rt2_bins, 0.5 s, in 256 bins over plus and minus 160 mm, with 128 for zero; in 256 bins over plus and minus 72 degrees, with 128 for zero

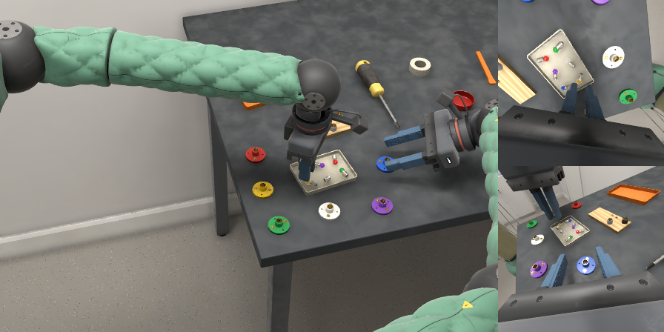R 952 -275 41, -30 82 -48, 93 36 2, 54. L 836 -147 43, 0 0 -100, -100 -6 0, 16. Camera -11 -457 1019, 61 31 -73, 45 -89 0

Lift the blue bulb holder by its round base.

0 130 130 126 129 131 127 129 130 126 126 128 128 131 218
